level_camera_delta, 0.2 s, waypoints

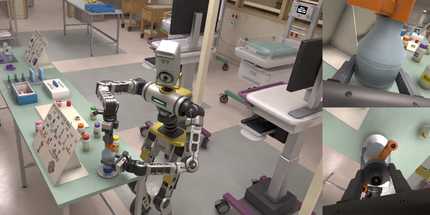R -184 937 1382, 0 100 0, 17 0 99, 49. L -190 1065 1385, -88 9 46, 46 0 89, 70. Base. Camera 1159, 5 46 88, 100 -10 0

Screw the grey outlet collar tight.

R500500500500506500495 L500500499500498500490 B500500500
